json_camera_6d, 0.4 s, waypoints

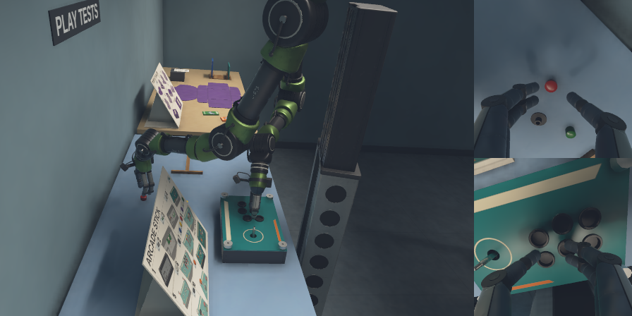R 61 182 1265, -8 88 46, 8 -45 89, 37, tips 0 -28 145, 12 26 147, -12 26 146. L -359 116 1391, -9 89 45, -58 -42 70, 42, tips 0 30 145, 12 -29 146, -12 -29 146. Base. Camera 820, 8 -88 -46
{"right": {"position": [0.061, 0.182, 1.265], "rotation": [-0.993, -0.109, 0.035, 0.081, -0.454, 0.887], "gripper": 0.037, "thumb": [0.000, -0.028, 0.145], "index": [0.012, 0.026, 0.147], "middle": [-0.012, 0.026, 0.146]}, "left": {"position": [-0.359, 0.116, 1.391], "rotation": [-0.810, 0.204, -0.550, -0.580, -0.415, 0.700], "gripper": 0.042, "thumb": [0.000, 0.030, 0.145], "index": [0.012, -0.029, 0.146], "middle": [-0.012, -0.029, 0.146]}, "base": [0.000, 0.000, 0.000]}

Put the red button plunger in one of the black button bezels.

{"right": {"position": [0.060, 0.188, 1.267], "rotation": [-0.993, -0.109, 0.036, 0.081, -0.452, 0.888], "gripper": 0.037, "thumb": [0.000, -0.028, 0.145], "index": [0.012, 0.026, 0.147], "middle": [-0.012, 0.026, 0.146]}, "left": {"position": [-0.359, 0.116, 1.391], "rotation": [-0.810, 0.204, -0.550, -0.580, -0.415, 0.700], "gripper": 0.042, "thumb": [0.000, 0.030, 0.145], "index": [0.012, -0.029, 0.146], "middle": [-0.012, -0.029, 0.146]}, "base": [0.000, 0.000, 0.000]}
